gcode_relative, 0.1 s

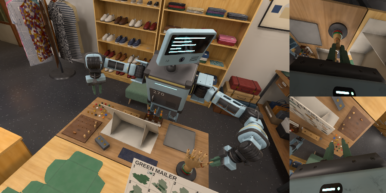R 427 -393 1128, 0 0 -100, 77 -64 0, 25. L 489 404 982, -2 -43 -90, 100 -3 0, 14. Base. Camera 1031 148 1703, -75 -26 -60, -39 92 10

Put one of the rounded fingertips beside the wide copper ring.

T2 G91 G1 X-0.2 Y-1.2 Z-2.7 A-0.3 B0.1 C0.0 S0.1
